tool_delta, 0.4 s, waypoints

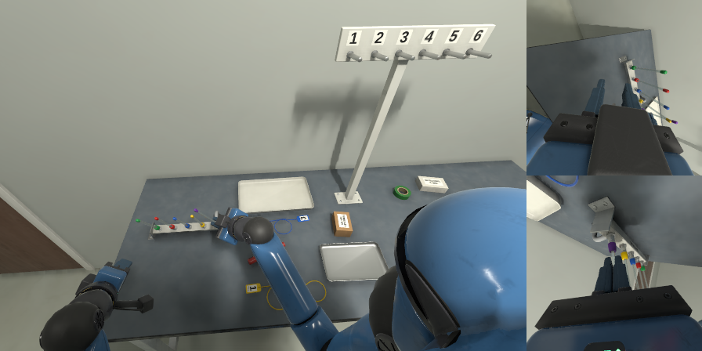R -149 647 443, -61 59 53, -36 39 -85, 6. L -353 585 254, -25 67 70, 40 -58 71, 34. Base. Head -29 44. Camera 743, 0 70 71, 100 0 0

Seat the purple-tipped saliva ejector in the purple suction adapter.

R504500502500485500501 L500500500 B500500500 E501500
